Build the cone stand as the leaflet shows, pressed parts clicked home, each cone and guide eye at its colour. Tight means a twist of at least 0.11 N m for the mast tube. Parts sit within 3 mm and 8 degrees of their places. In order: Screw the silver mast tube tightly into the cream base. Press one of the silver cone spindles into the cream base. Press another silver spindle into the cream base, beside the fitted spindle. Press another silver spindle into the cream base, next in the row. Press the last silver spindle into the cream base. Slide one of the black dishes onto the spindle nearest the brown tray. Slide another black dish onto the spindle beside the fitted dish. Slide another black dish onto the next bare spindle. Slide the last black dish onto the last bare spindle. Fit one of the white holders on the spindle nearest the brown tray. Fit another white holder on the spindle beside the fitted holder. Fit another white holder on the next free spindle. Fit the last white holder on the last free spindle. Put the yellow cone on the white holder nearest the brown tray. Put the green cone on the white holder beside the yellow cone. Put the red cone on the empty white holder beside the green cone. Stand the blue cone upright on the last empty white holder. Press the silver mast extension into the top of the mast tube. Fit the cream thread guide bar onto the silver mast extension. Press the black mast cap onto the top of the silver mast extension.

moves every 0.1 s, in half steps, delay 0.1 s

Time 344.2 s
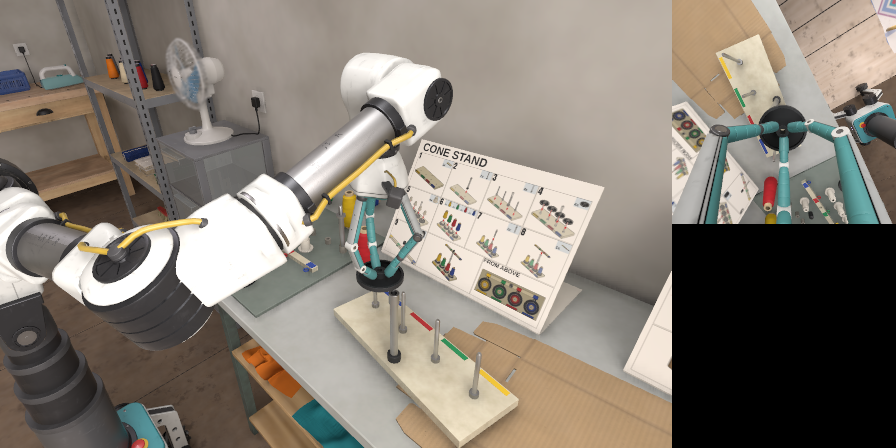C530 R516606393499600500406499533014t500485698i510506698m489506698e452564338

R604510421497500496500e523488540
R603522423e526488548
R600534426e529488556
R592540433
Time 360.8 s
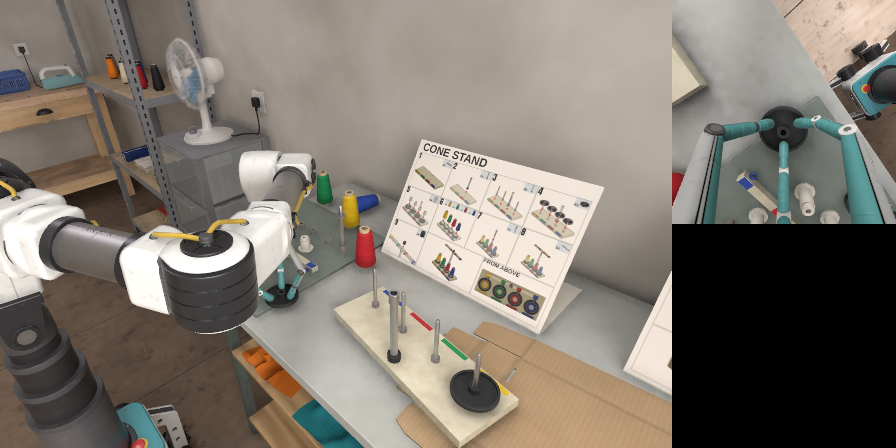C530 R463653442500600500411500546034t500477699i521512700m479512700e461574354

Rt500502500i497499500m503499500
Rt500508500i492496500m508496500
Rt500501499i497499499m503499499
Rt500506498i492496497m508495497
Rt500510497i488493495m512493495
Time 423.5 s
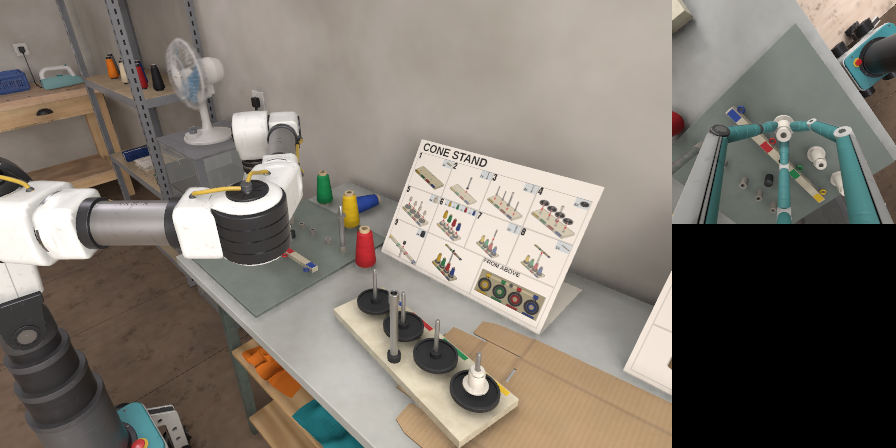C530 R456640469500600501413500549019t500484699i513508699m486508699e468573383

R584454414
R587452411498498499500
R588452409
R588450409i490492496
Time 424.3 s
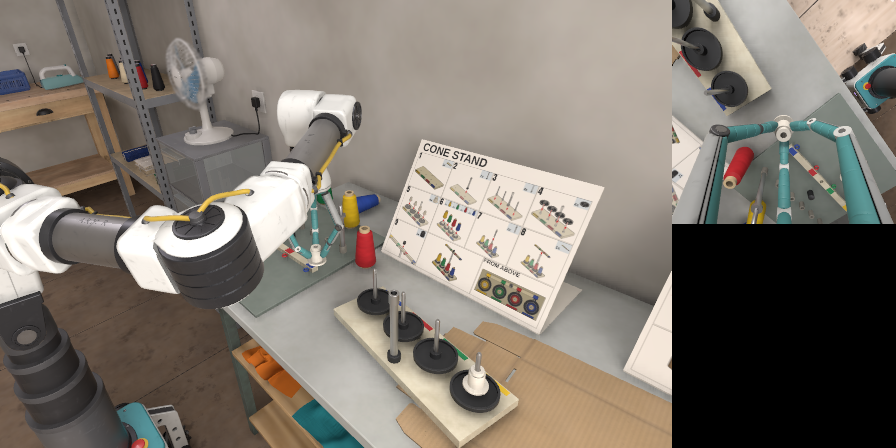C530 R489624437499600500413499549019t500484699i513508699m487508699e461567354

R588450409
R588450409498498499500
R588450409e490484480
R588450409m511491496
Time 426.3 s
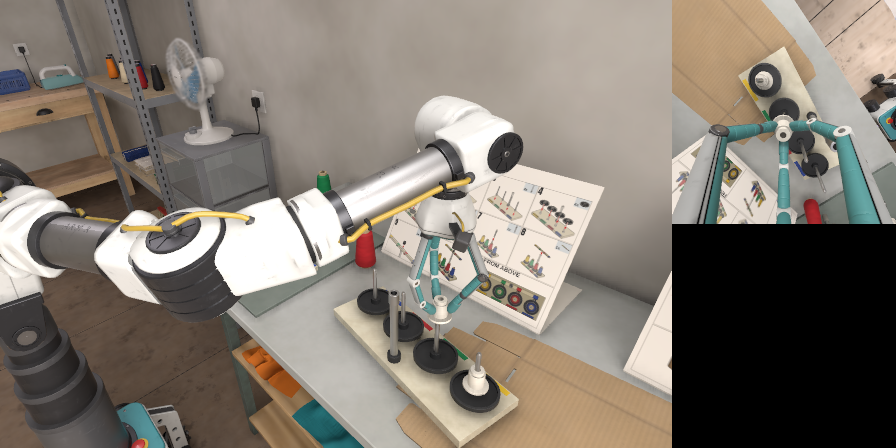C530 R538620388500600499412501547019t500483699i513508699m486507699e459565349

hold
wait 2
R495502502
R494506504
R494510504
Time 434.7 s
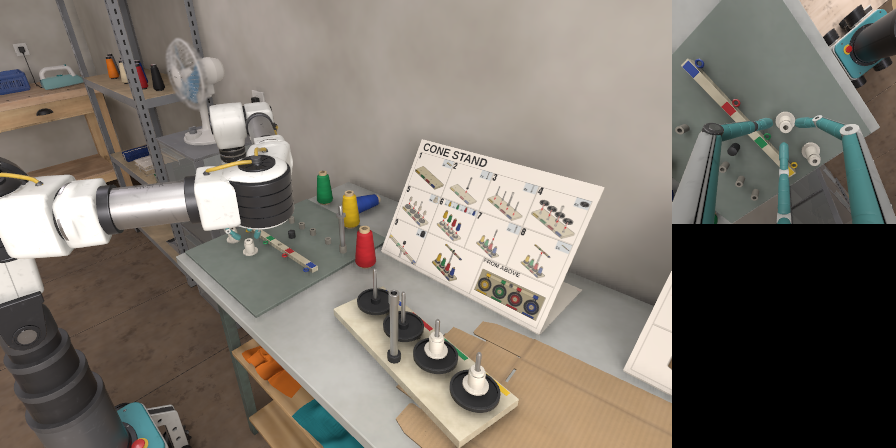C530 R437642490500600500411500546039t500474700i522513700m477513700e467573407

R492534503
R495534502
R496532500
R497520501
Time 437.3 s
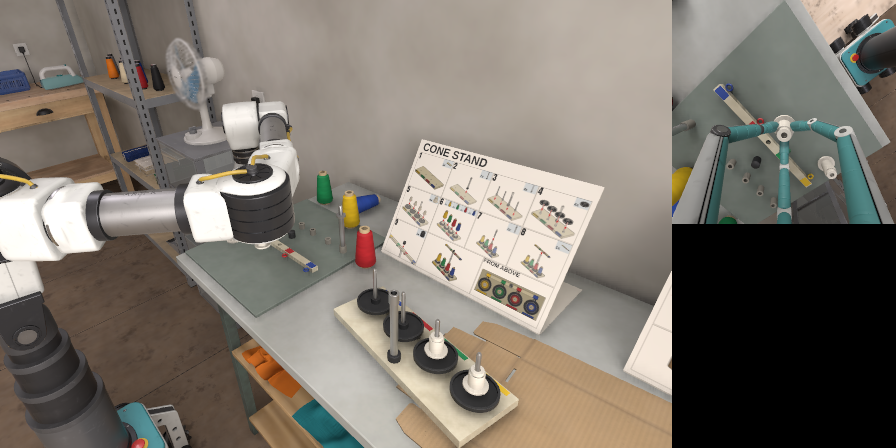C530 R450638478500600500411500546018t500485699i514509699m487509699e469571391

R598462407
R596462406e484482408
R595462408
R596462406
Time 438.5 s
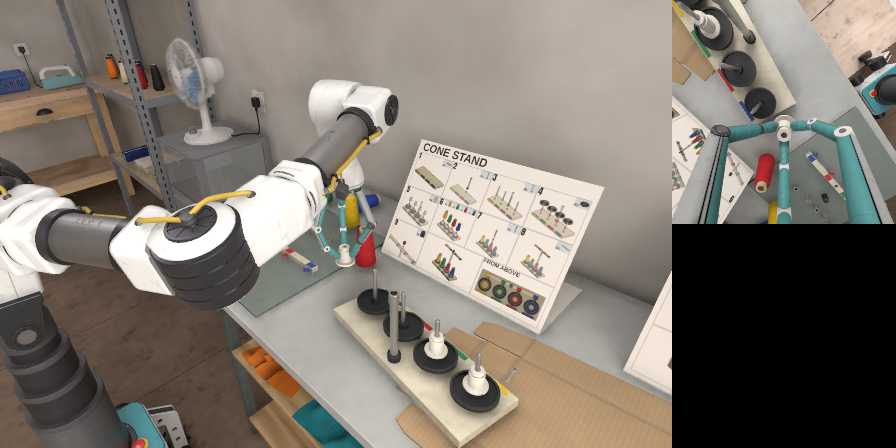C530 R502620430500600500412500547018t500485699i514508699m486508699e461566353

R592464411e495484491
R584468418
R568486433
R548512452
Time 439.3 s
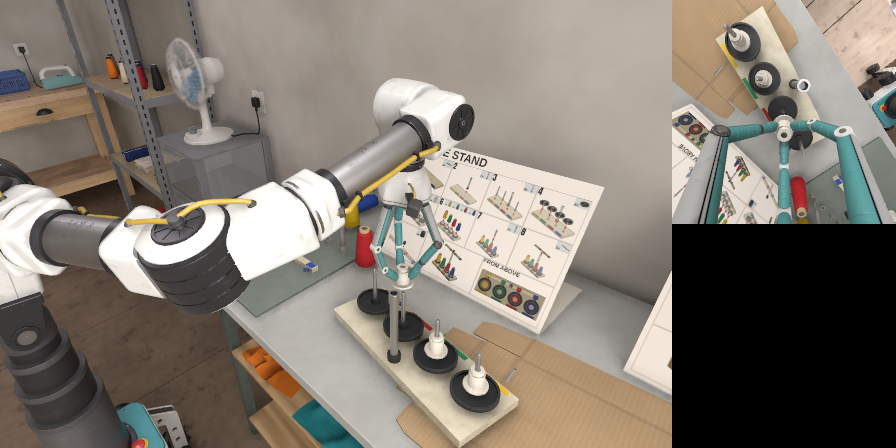C530 R526618408500600500412500547018t500485699i514508699m486508699e460565351

R497510501
Ri485488493
hold
hold
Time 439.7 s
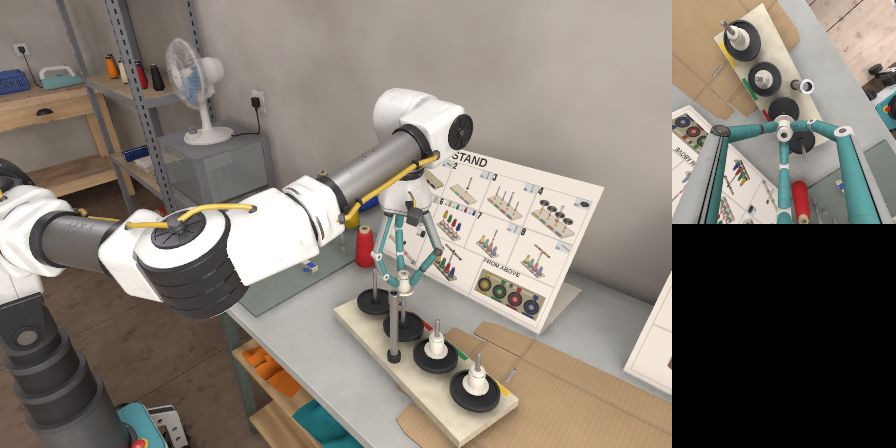C530 R526621408501600499412501547018t500485699i514508699m487508699e459566350

R496502500
R498508499
R498510499
R498512499i484489494m516487493
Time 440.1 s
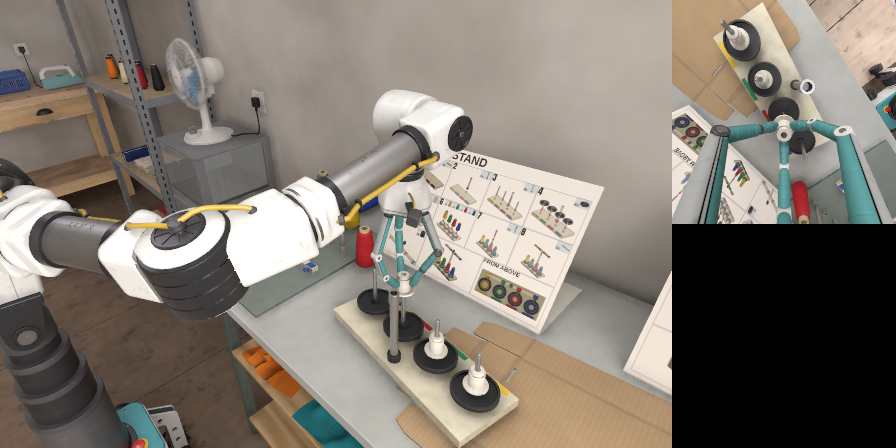C530 R526621408501600499412501547018t500485699i514508699m487508699e459566350

R496512500
R496512500
hold
hold
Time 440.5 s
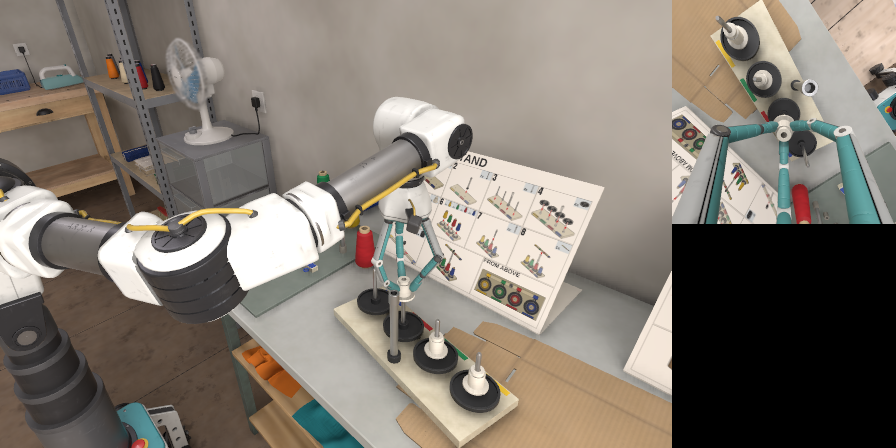C530 R526624408501600499412501547018t500485699i514508699m486508699e459567350

hold
hold
R497510501
R497526501
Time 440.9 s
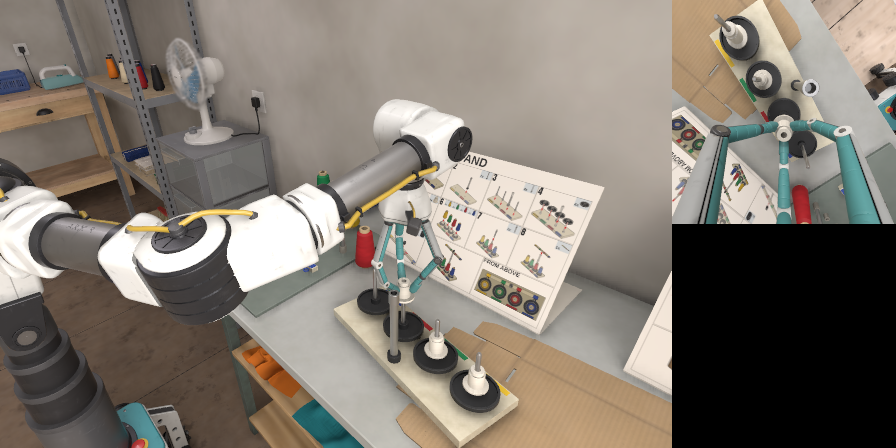C530 R526625408501600499412501547018t500484699i514508699m486508699e459567349

R497546501
R496558500
R496560498
R496552498
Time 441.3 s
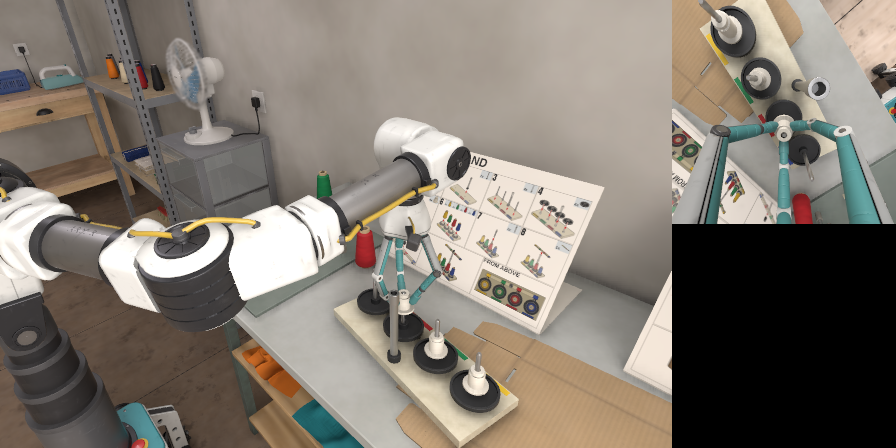C530 R526633408501600499412501547018t500484699i514508699m486508699e459569349

R498538499
R497526501
R497514501
hold
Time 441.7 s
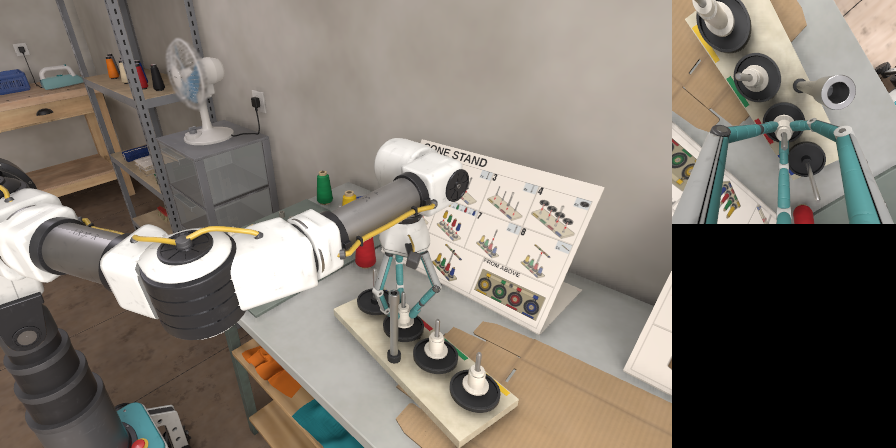C530 R526640408501600499412501547018t500485699i514508699m486508699e459571348

hold
Rt500511497i489492496m512491495
Rt500504499i496497499m504497499
Rt500499500i501500500m499500500
Rt500499500i501501500m499501500
Rt500498500i501501500m498501500
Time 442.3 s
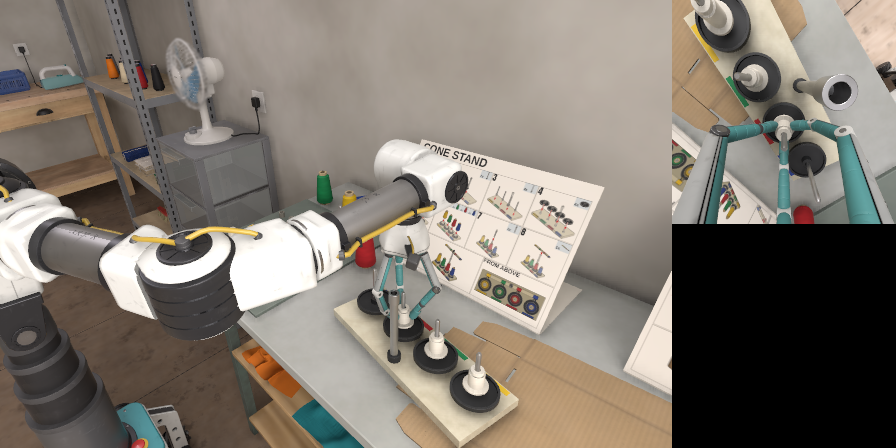C530 R526640408501600500412501547021t500483699i515509699m485508699e459571348

Rt500498500i502501500m498501500
Rt500494500i505502500m495503500
Rt500493500i506503500m494504500
Ri505503500m495503500
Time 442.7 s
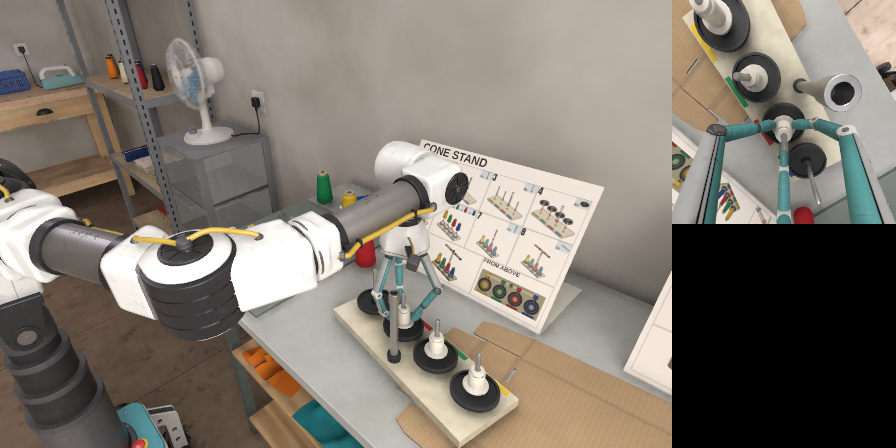C530 R526641408501600499412501547030t500478699i519511699m481511699e459571348

hold
R496494500t500499500
R496480500
R497460501
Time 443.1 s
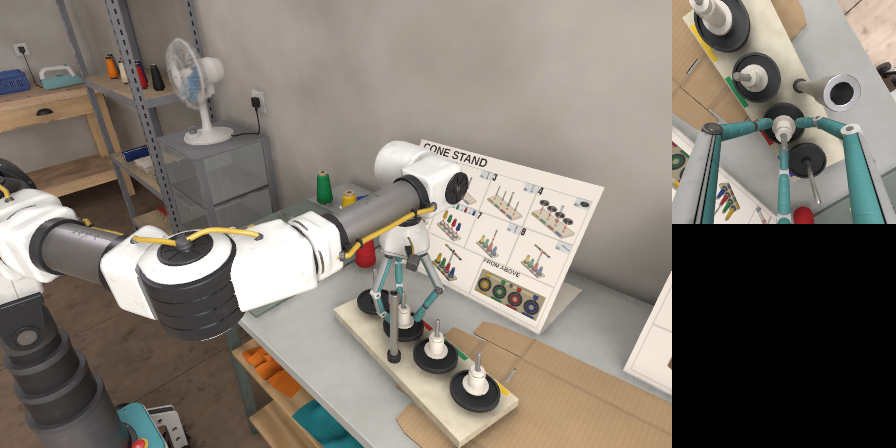C530 R526641408501600499412501547039t500474699i523513699m478513699e459571348

R497428501
R496402503
R489382508
R479378516e508460520
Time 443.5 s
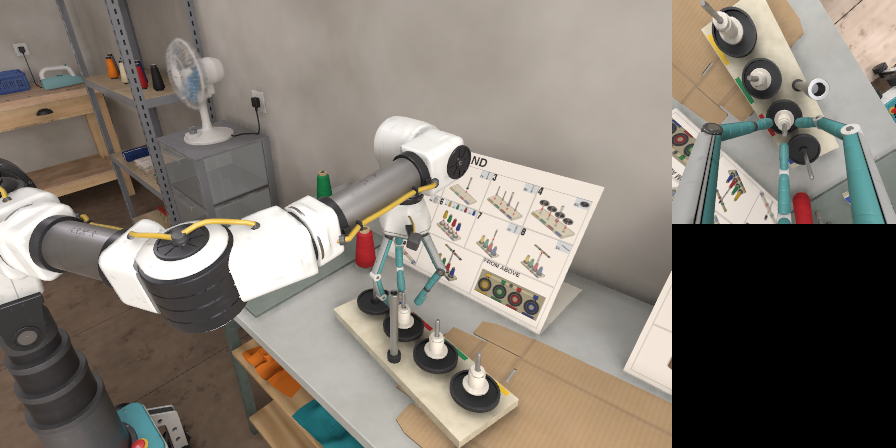C530 R526628408501600500412501547039t500474699i523513699m478513699e459569349

R454398540e506466516
R430430562
R410470581
R403496591
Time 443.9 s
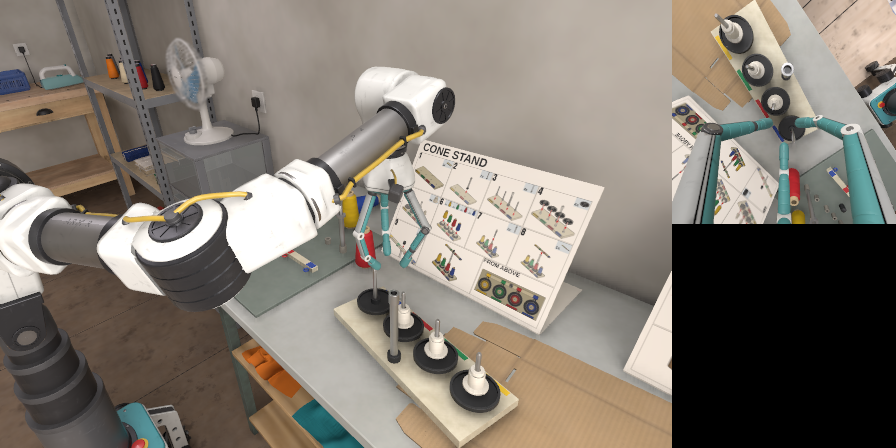C530 R518613415501600500412501547039t500474699i523513699m478513699e460563351

R399514596
R399518596
R399520596
R399520596
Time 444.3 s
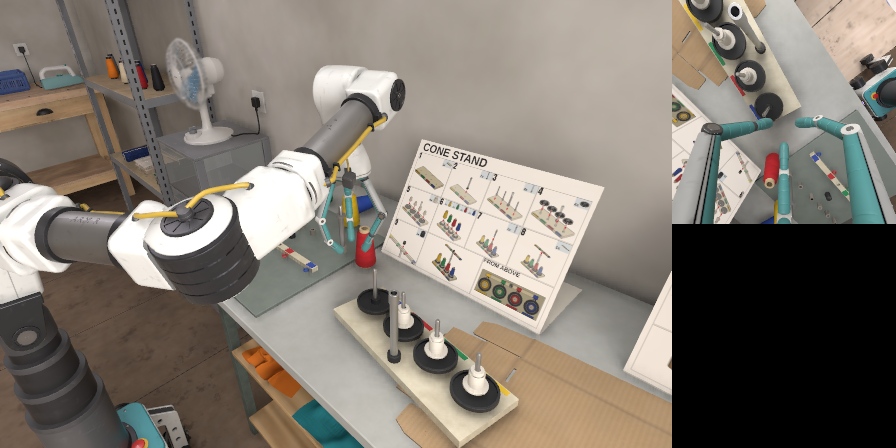C530 R502615431501600499412502547039t500474699i523513699m478513699e461564354

R396520597501502503500
R397520595e517500553
R397520595
R399518596
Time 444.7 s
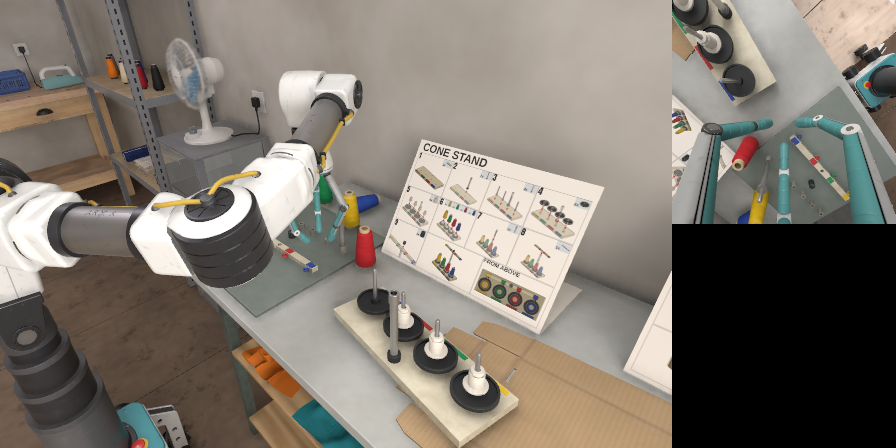C530 R485619447501600499412501548039t500474699i523513699m478513699e464565362

R397520595
R399520596
R399520596
R399520596
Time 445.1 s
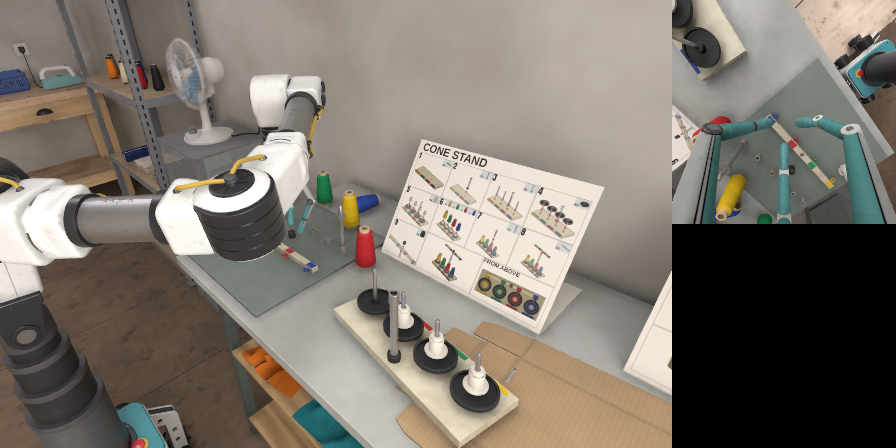C530 R467623464501600499412501548039t500474699i523513699m478513699e467565375

R399520596e507504592
R397520595e502502598
R397520595e497504603
R397520595e492506605
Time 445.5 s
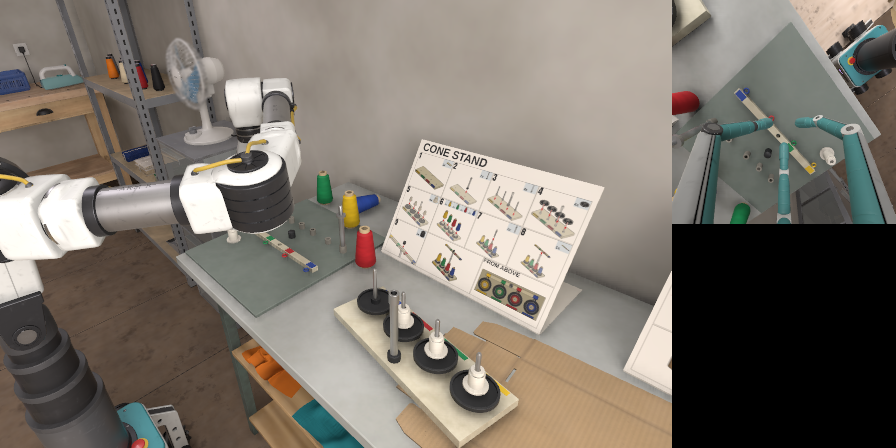C530 R450627480500600499412501548039t500474699i523513699m478513699e468566393

R399520596
R400520594502500501500
R407520586
R418522574
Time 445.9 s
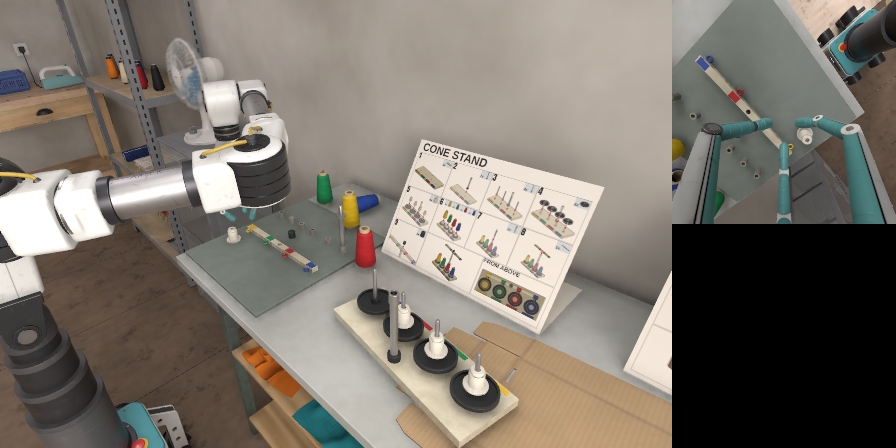C530 R433630497500600499412501548039t500474699i523513699m478513699e466566413

R440530556
R459540536
R479540516
R490532506
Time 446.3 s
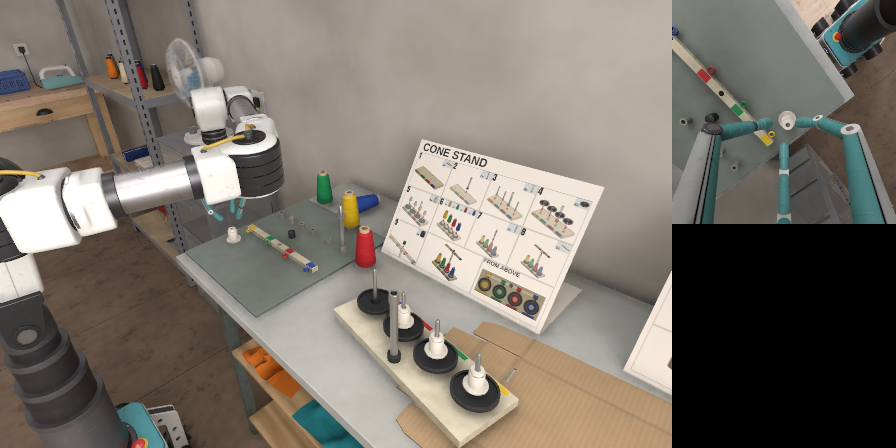C530 R423636506500600499412500548039t500474699i523513699m478513699e462569426

R496522500
R496514500
hold
hold
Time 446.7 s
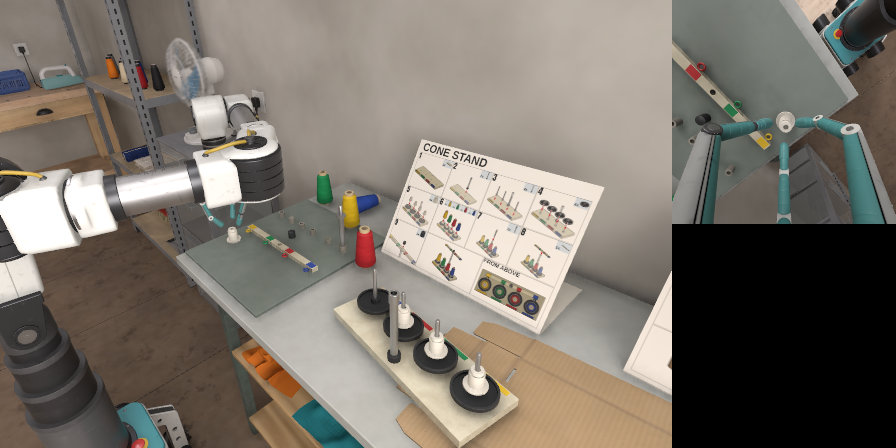C530 R423641506500600500412500548039t500474699i523513699m478513699e462572427

hold
R498498499
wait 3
R494508504
R491520505
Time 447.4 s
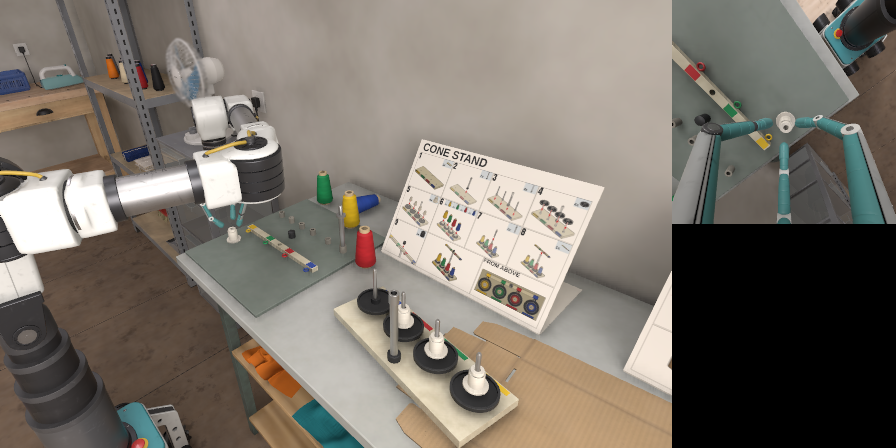C530 R423641506500600500412500548039t500474699i523513699m478513699e462572427

R491532505
R494538504
R495536502
R496532500
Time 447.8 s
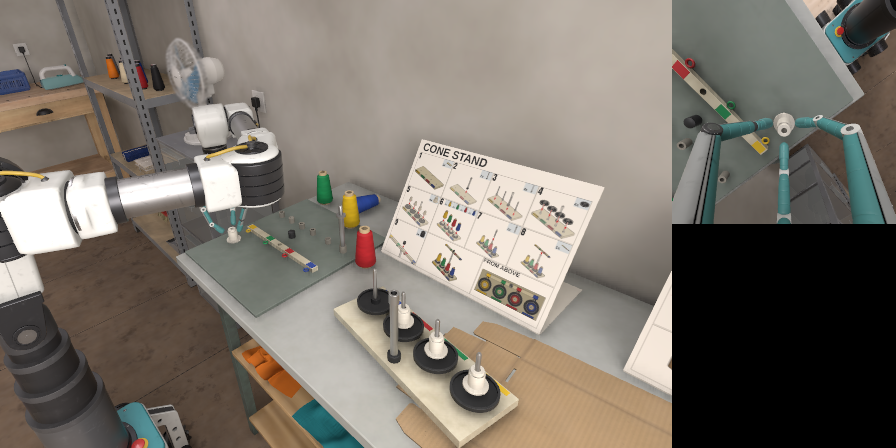C530 R422646507500600500412500548039t500474699i523513699m478513699e461574428

R497520501
hold
hold
hold
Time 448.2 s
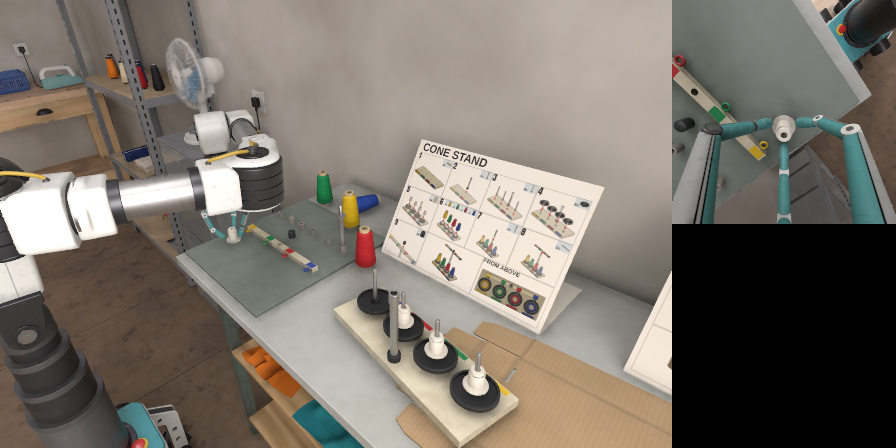C530 R422650507500600500412500548039t500474699i523513699m478513699e461577428

Rt500502500i498499500m502499500
Rt500507500i493496500m507496500
Rt500501500i499500500m501499500
Rt500505499i493496498m507496498
Rt500501500i499499500m501499500
Rt500503501i497498501m503498501
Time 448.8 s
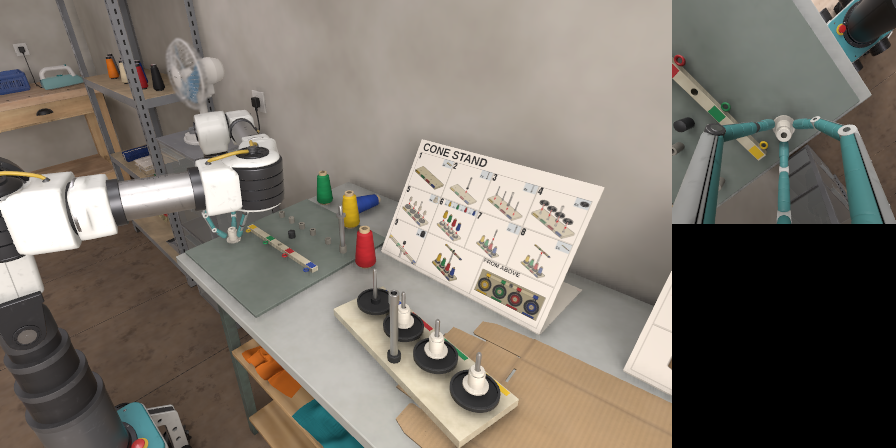C530 R422650507500600500412500548030t500478699i518511699m482511699e461577428

Rt500503501i498499501m502499501
Rt500504500
Rt500504499i495497499m505497499
Rt500509497i488493496m512493496
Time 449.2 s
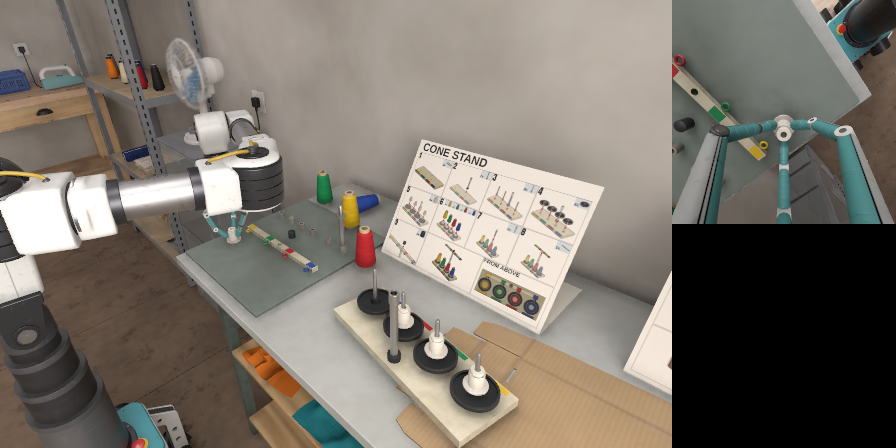C530 R422650507500600500412500548022t500482700i515509699m485509700e461577428

Rt500514495i482489493m519489493
Rt500514495i482489492m518489492
R496496500
R498482499
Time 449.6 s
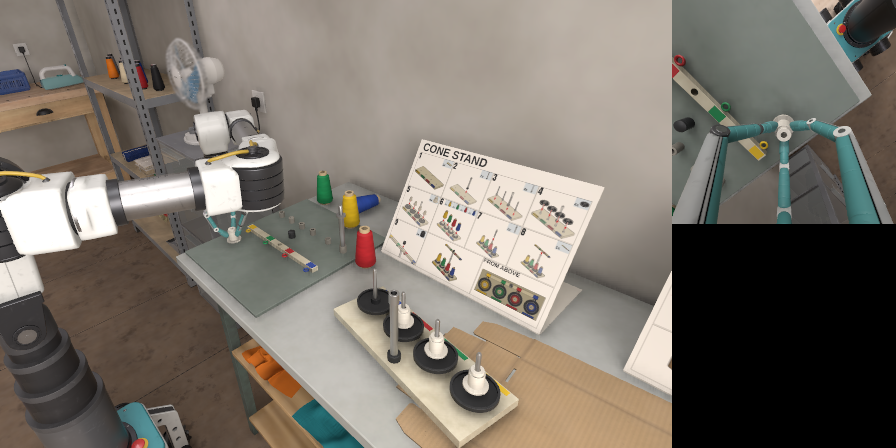C530 R422650507500600500412500548018t500484699i514508699m487508699e461577428

R499466497
R512452488
R528450474
R551454454
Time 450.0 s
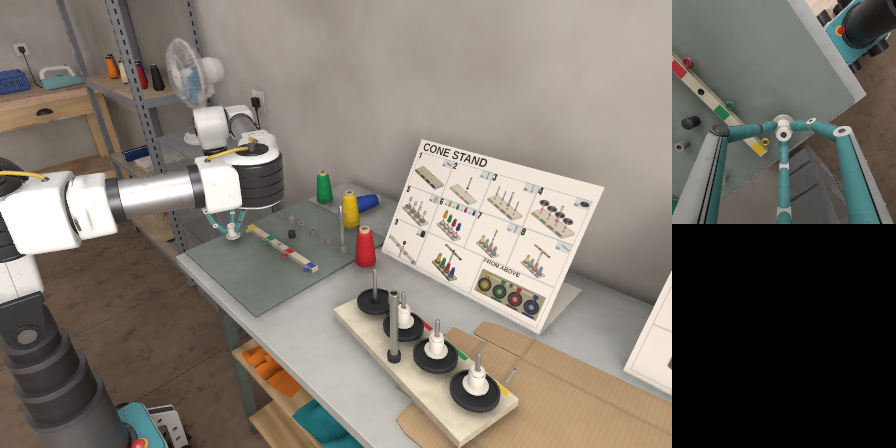C530 R422646507500600500412500548018t500484699i513508699m487508699e461574427

R571462436
R586466422
R594466414e524482390
R599464410
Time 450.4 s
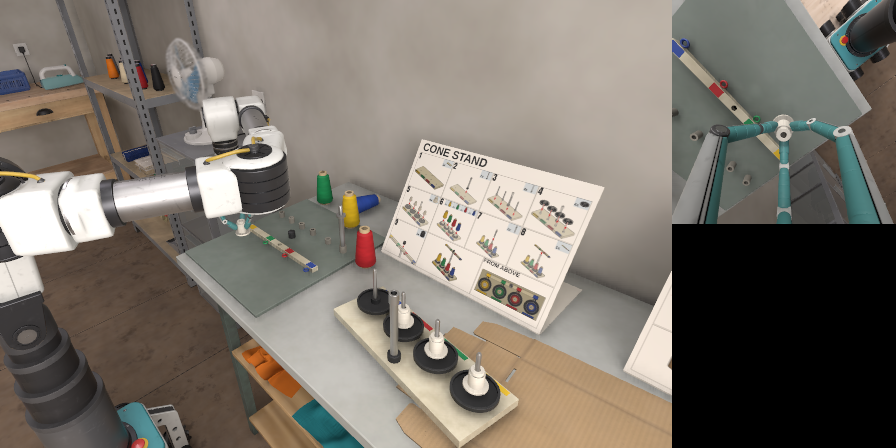C530 R434639497500600500412500548018t500484699i513508699m487508699e466571414

R599464410
R599466410
R601466411498498499500
R601466411
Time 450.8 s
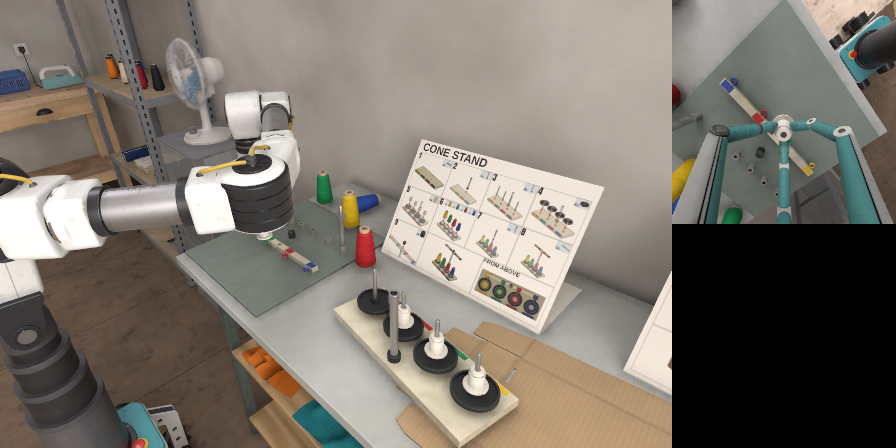C530 R451633482500600500412500548018t500484699i513508699m487508699e468569395

R601466411
R599466410
R599466410e487490416
R599464410e485486424
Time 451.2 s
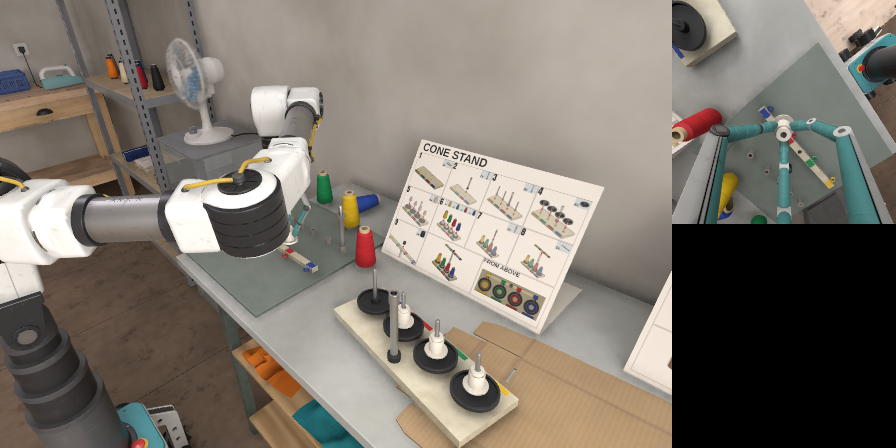C530 R469628466500600500412500547018t500484699i513508699m487508699e468567378

R599464410
R598464412
R601466411499498497500
R601466411
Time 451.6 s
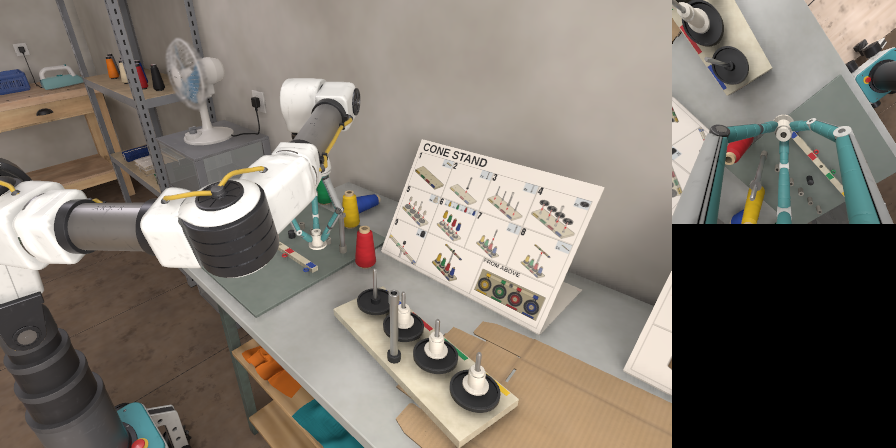C530 R487622451500600500412500547018t500484699i513508699m487508699e465565366

R598466412i484488493m516488493
R591468417
R582474426
R563492444498500499500
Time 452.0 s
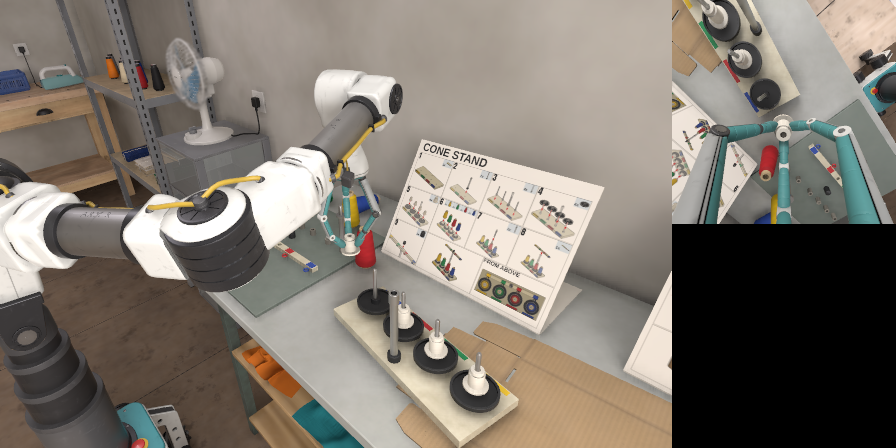C530 R505617436500600500411500547018t500483699i514507699m487507699e463564359

R542512458
R523524475
R510526489
R499518497499500497500
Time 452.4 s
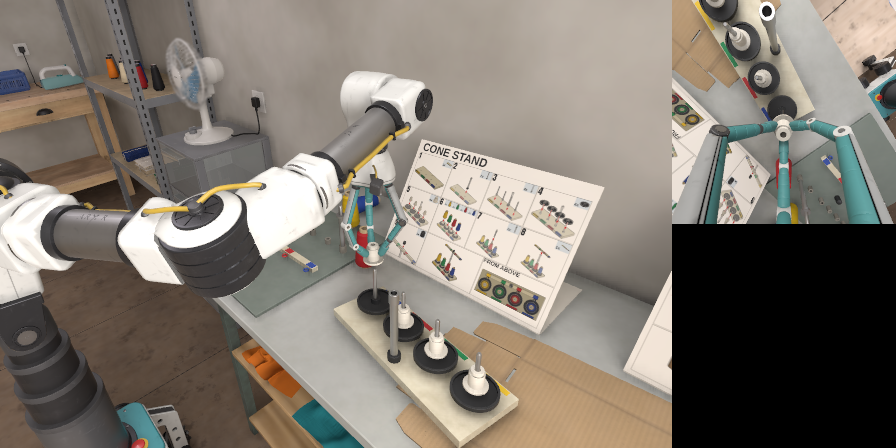C530 R514618427500600499411500546018t500483699i514507699m487507699e462565357

R496514503
hold
hold
hold
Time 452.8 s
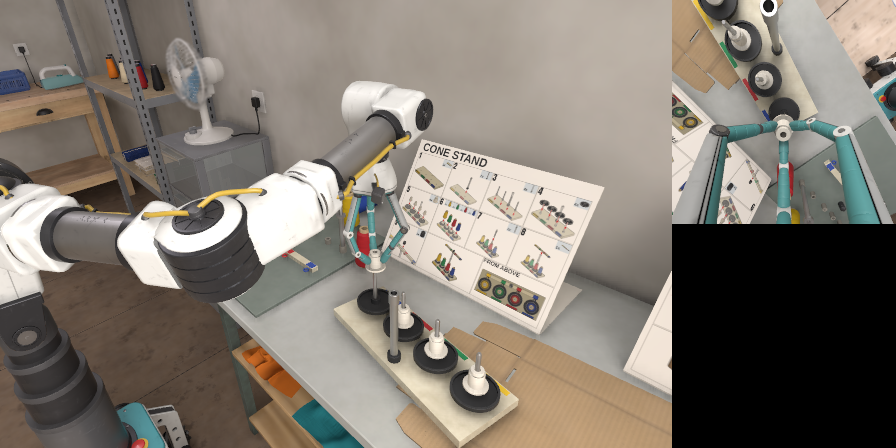C530 R514621427501600499411501546018t500483699i514507699m487507699e462566357

hold
R496500500
R493504501
R493508501
R496510500
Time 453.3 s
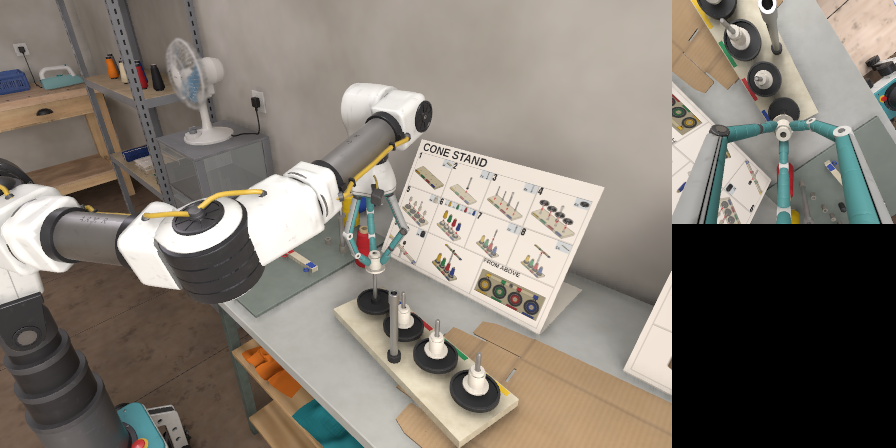C530 R514622427501600499411501546018t500483699i514507699m487507699e462566357

R496510500
R498510499
R496506500
hold
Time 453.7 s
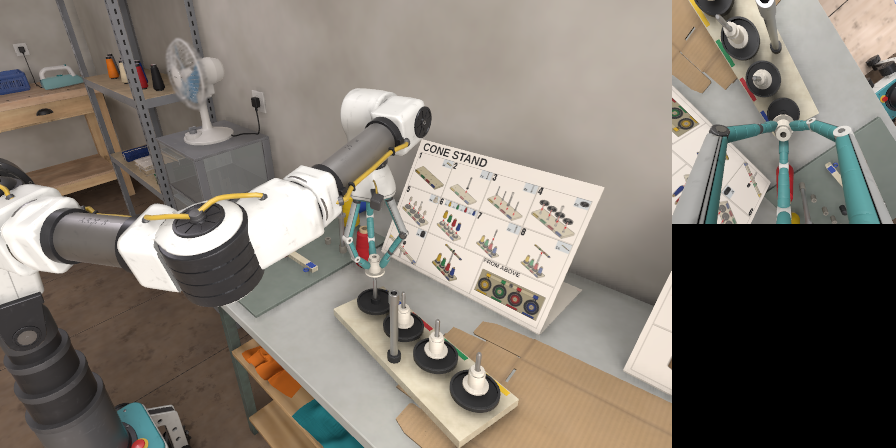C530 R514624427501600499411501546018t500483699i514507699m487507699e462567356

hold
hold
R498512499e500500500
R498528499e499504497
R498546499
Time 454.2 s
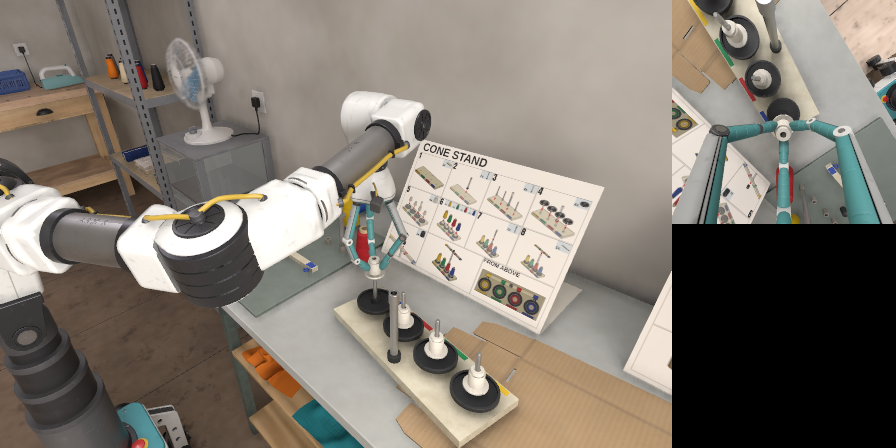C530 R514627427501600499411501546018t500483699i514507699m487507699e462567356

R497556501
R496558500
R496552500
R496540498
